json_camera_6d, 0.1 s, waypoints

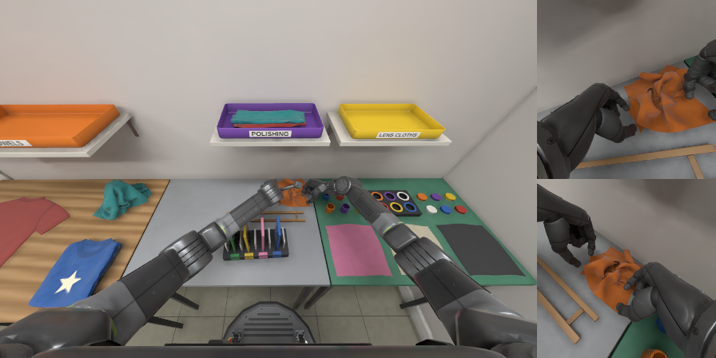R 174 87 830, -35 69 63, -34 -72 61, 17, tips 15 25 124, 15 69 126, 7 43 74, -10 40 66, -22 39 59. L 39 79 829, 21 58 79, 21 76 -61, 17, tips 15 -24 124, 15 -69 126, 6 -43 74, -10 -40 66, -21 -39 59. Base. Head 0 47. Camera 703, 0 -68 -73
{"right": {"position": [0.174, 0.087, 0.830], "rotation": [-0.874, 0.001, -0.485, -0.337, -0.721, 0.606], "gripper": 0.017, "thumb": [0.015, 0.025, 0.124], "index": [0.015, 0.069, 0.126], "middle": [0.007, 0.043, 0.074], "ring": [-0.010, 0.040, 0.066], "little": [-0.022, 0.039, 0.059]}, "left": {"position": [0.039, 0.079, 0.829], "rotation": [0.955, -0.295, -0.032, 0.214, 0.760, -0.614], "gripper": 0.017, "thumb": [0.015, -0.024, 0.124], "index": [0.015, -0.069, 0.126], "middle": [0.006, -0.043, 0.074], "ring": [-0.010, -0.040, 0.066], "little": [-0.021, -0.039, 0.059]}, "base": [0.000, 0.000, 0.000], "head": [-0.001, 0.822]}

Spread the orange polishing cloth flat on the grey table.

{"right": {"position": [0.174, 0.098, 0.844], "rotation": [-0.876, 0.002, -0.483, -0.336, -0.721, 0.606], "gripper": 0.016, "thumb": [0.015, 0.025, 0.124], "index": [0.015, 0.069, 0.126], "middle": [0.006, 0.043, 0.074], "ring": [-0.010, 0.040, 0.065], "little": [-0.021, 0.040, 0.058]}, "left": {"position": [0.045, 0.091, 0.845], "rotation": [0.955, -0.296, -0.033, 0.214, 0.759, -0.615], "gripper": 0.017, "thumb": [0.015, -0.024, 0.125], "index": [0.015, -0.069, 0.126], "middle": [0.006, -0.043, 0.074], "ring": [-0.010, -0.040, 0.065], "little": [-0.021, -0.040, 0.060]}, "base": [0.000, -0.001, 0.000], "head": [-0.005, 0.823]}
